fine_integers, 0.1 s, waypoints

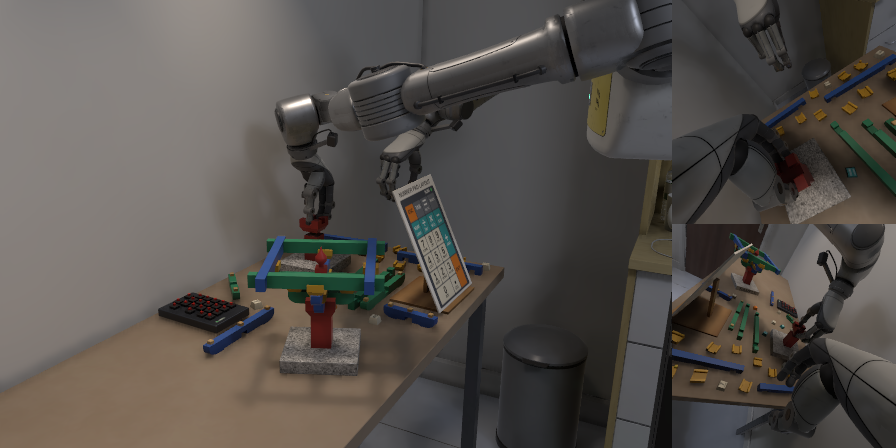R 505 -307 913, 0 0 -100, 62 78 0, 43, tips 14 21 134, 26 80 136, 7 81 135, -11 43 71. L 660 -117 891, 3 30 -95, 17 94 30, 33, tips 14 -25 134, 26 -74 135, 7 -75 135, -11 -47 60. Base. Camera 266 1170 1288, 25 -92 -29, -97 -26 0
50462,-30721,91280,-10369,-29630,-49,4317,1372,2106,13414,2579,8036,13575,665,8051,13533,-1096,4308,7108,65976,-11729,89114,2659,30919,4752,3286,1439,-2524,13427,2550,-7375,13524,662,-7485,13498,-1070,-4654,6028,0,0,0

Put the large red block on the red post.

50479,-30666,91282,-10369,-29629,-53,4332,1389,2113,13416,2576,8040,13573,662,8056,13530,-1098,4307,7118,65998,-11680,88684,2658,30918,4755,1790,1546,-3939,13078,2500,-6820,13395,677,-6898,13338,-1069,-4662,6030,-59,-2,0
